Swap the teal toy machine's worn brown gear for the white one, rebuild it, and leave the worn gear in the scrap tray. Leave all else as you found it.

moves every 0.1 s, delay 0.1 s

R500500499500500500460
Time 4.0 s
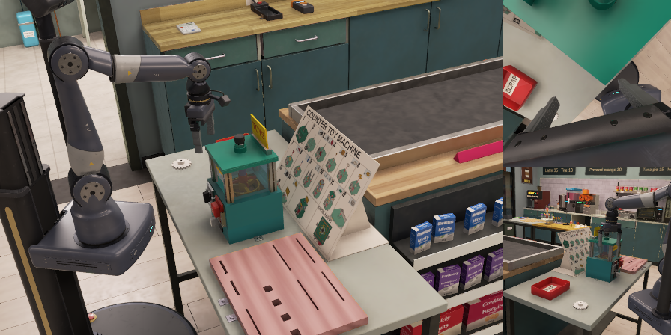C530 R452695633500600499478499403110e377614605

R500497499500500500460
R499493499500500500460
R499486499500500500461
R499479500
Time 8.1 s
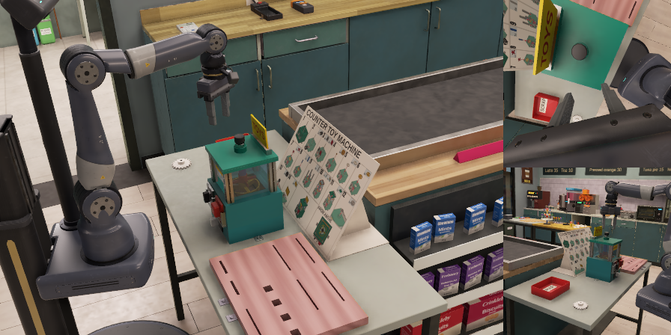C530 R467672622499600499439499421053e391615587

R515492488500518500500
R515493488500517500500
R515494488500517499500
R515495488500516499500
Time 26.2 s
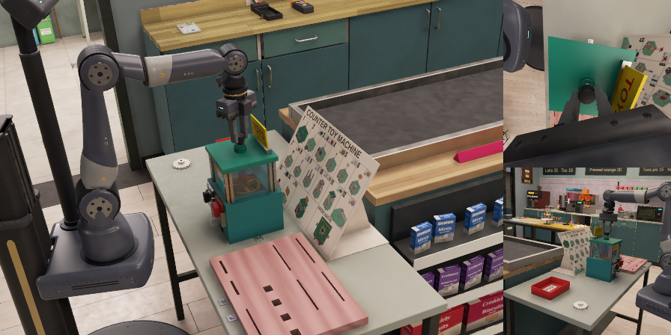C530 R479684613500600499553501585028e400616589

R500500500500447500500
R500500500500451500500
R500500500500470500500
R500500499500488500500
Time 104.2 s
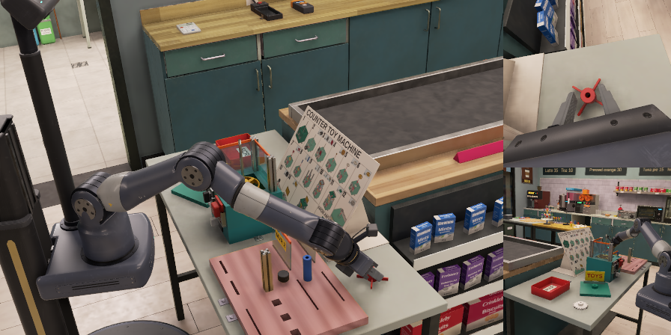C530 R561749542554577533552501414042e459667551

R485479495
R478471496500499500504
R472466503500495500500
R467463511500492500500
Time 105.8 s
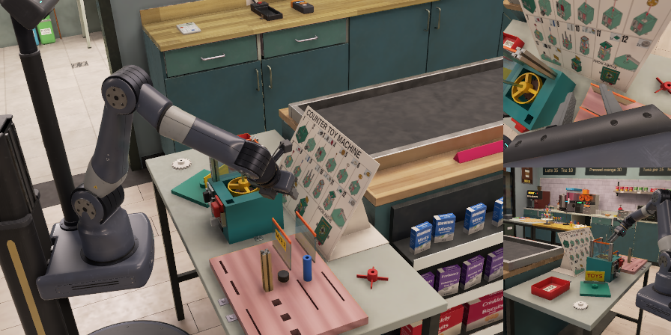C530 R505705578529577557588501453046e417622570

R460495536500493500500
R462499536
R462504537500498501500
R464509537
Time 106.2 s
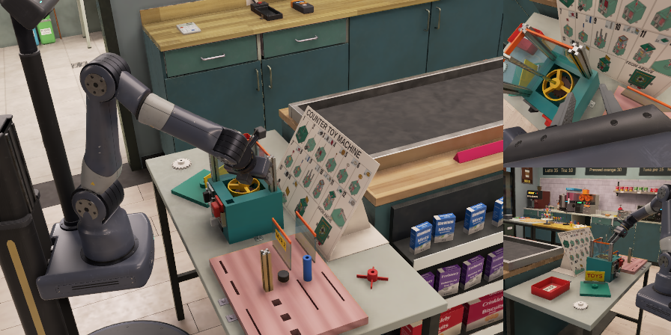C530 R488705595525577558591501459046e403617578

R468515537
R474520535
R485523530
R497522523
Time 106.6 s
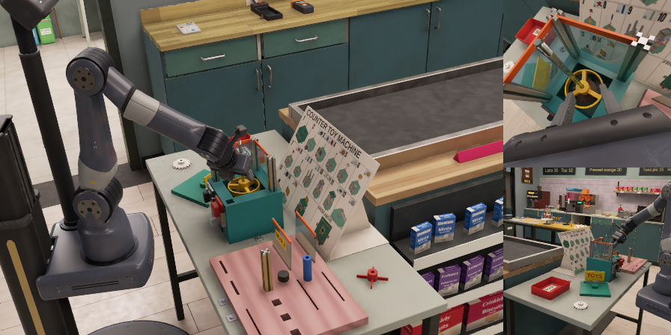C530 R478713610525577558591501460046e397615582

R502518516
R502512509
R502506504
hold
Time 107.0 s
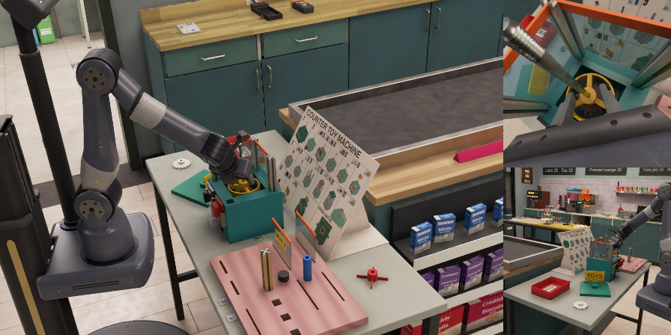C530 R479719615525577558592501460046e403616583

R500499499
hold
hold
hold
R500499500500500499460
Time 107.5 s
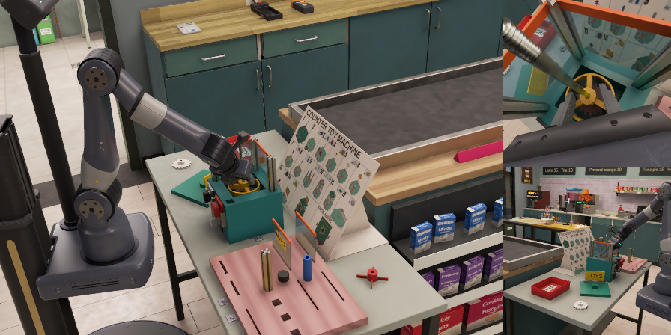C530 R479719615525577558592501460046e402616582

R500499500500500499460
R499499499500500500460
R499500499500500500465
hold
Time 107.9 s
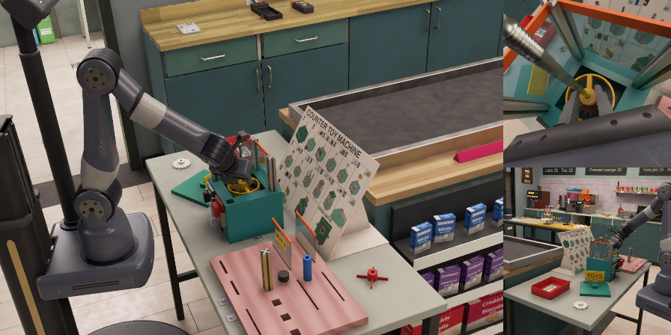C530 R479719615525577558592500460029e402616583

hold
R500499500
R500493500
R500486499
R499474499
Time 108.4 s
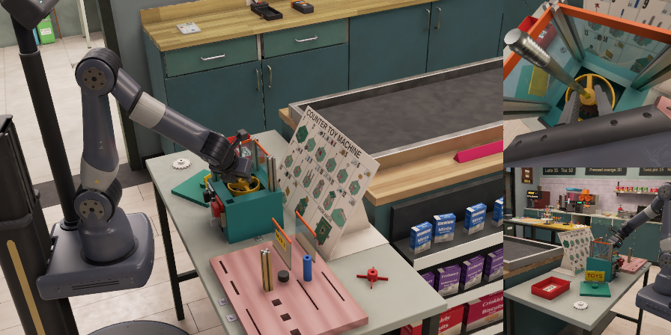C530 R479716615525577558592500460029e400616583

R500462500
R499456500
R499454500501500500500
R500453499
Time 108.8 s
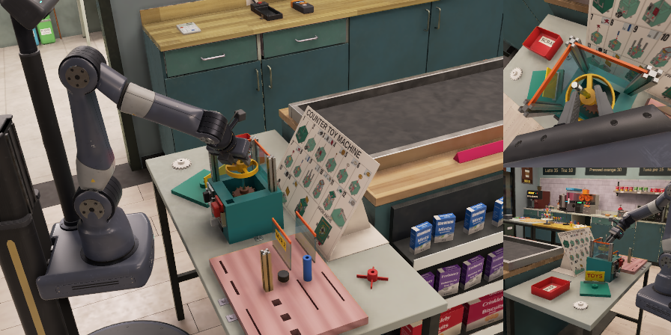C530 R479698615526577558591500459029e389614583

R500453499
R500453500
R500455499
R500464494
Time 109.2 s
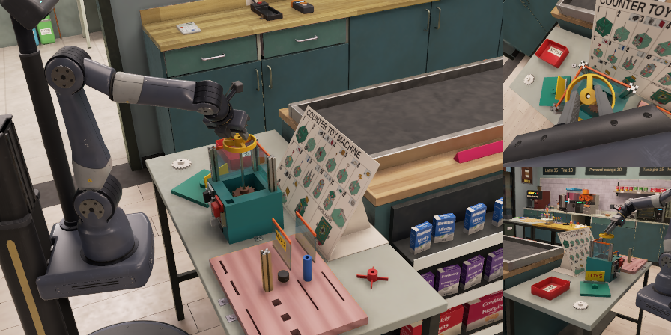C530 R479678615526577558591500459029e382614583

R500473487
R501487474
R502499461
R502512455
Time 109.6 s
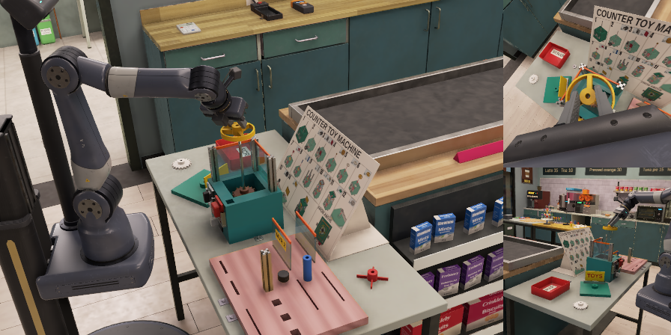C530 R479671604526577559591501459029e382614583

R502522455
R502531457
R501536460
R501537463
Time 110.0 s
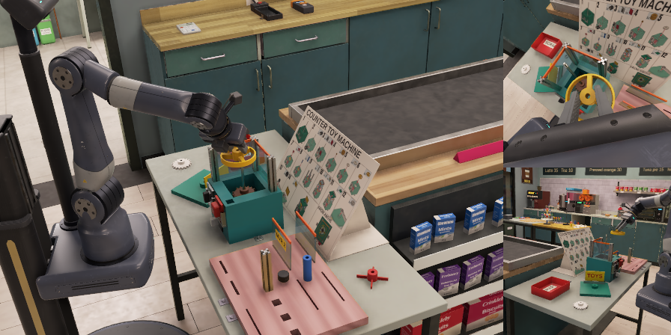C530 R479683586525576559591501460029e389614581

R501540465
R501541468
R501542470
R501544471
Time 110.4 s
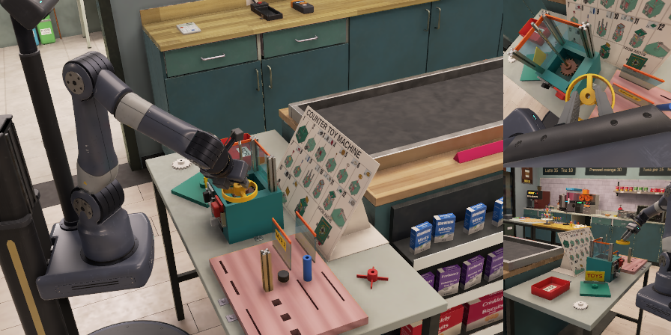C530 R479701571525576559591501460029e399616573

R501546473
R500547475
R500546477
R501547479
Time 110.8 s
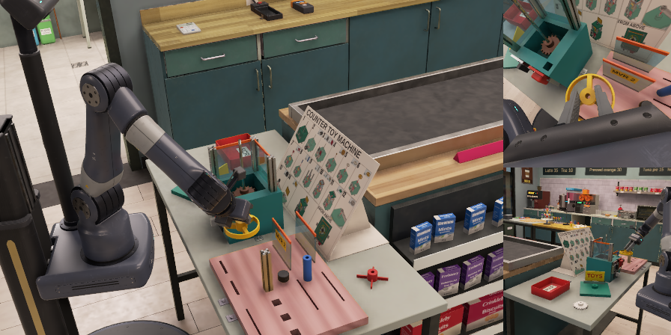C530 R479722560525576560592501460029e412622562

R501545482499500501500
R500538488
R500531493
R499521497
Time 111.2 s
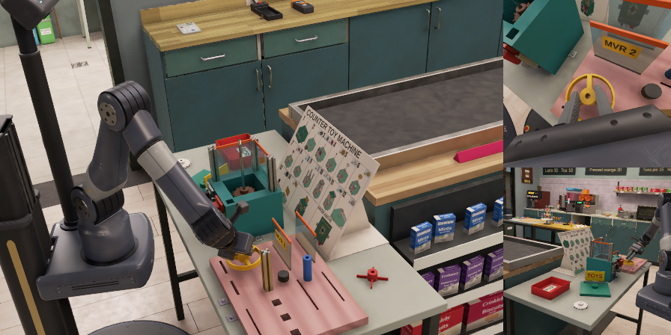C530 R479738555524577559592502460029e421629553

R499513499
R499505501
hold
hold
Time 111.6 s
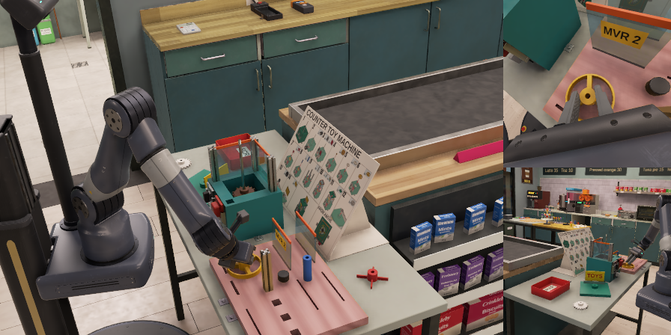C530 R478742555525577559592501460029e423630551

R500501501500500500517
hold
hold
R499499500
hold
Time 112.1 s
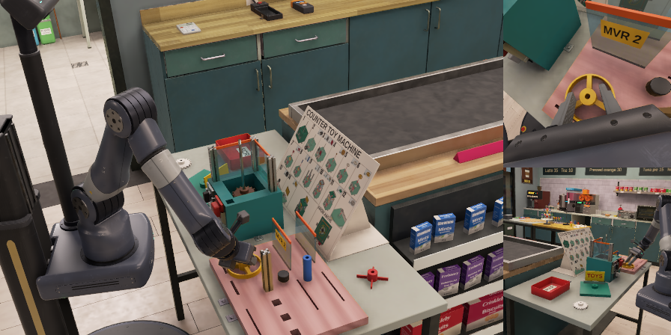C530 R479742555525577559592501460046e423630551

hold
R499497498
R498492494
R496486492
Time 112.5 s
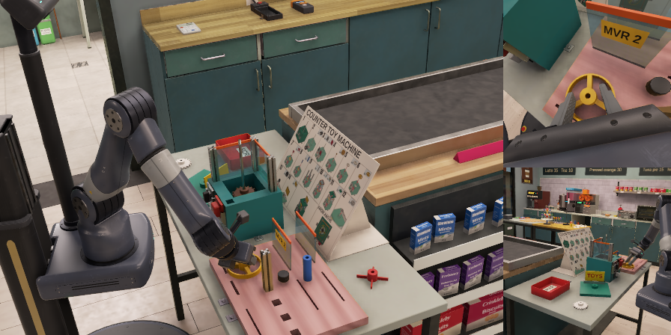C530 R478741554525577559592501460046e422630551

R494481492
R493476501500500500496
R493471516
R492468530
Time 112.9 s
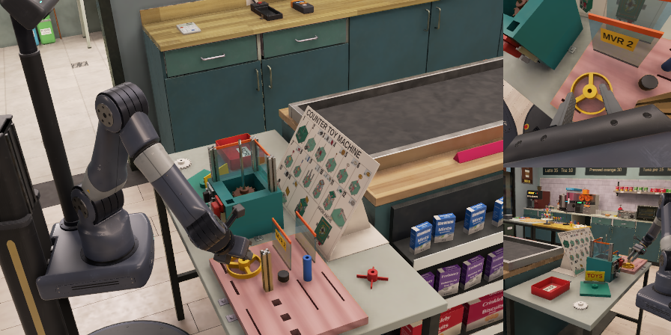C530 R476732553525577559592501460042e415625556

R492468539500500500500
R493469545
R494472547
R495476549
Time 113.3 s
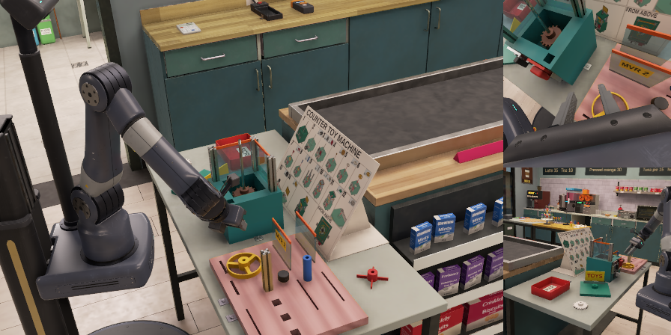C530 R474719571525577558591501459042e403617571

R497480550
R498485552
R500491552
R503502550
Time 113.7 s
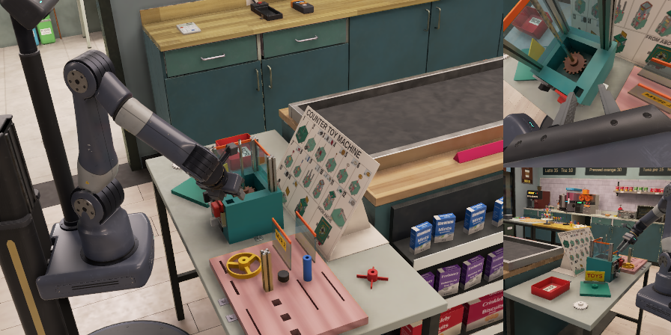C530 R473712593525577558591501459042e394615580

R506516543
R508524535
R509527527
R508525519
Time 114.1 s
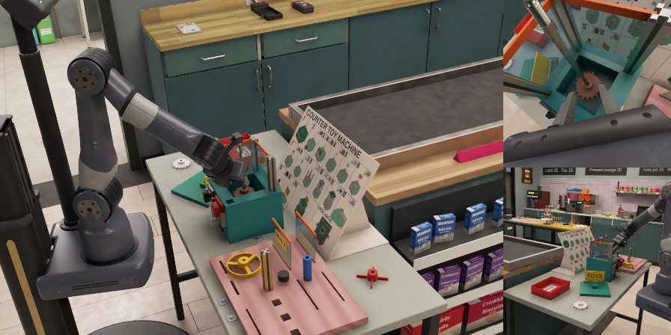C530 R477719610525577558591501460042e402616582

R506518512
R503510506
hold
hold
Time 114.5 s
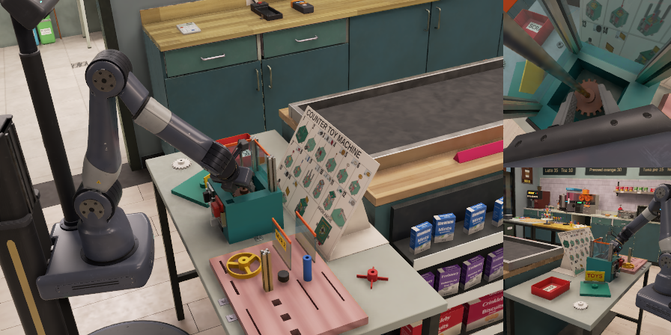C530 R479725615525577558591501460042e408618582

hold
R499500500
R499501501500500499460
R499500500500500499460
R500500500500500500463
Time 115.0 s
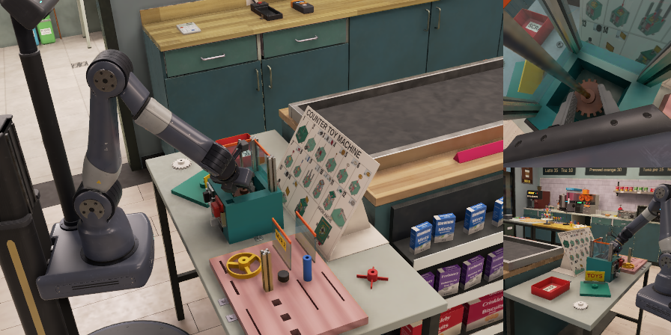C530 R479726615525577558592500460032e407618582

hold
hold
hold
R500499499
R500494499
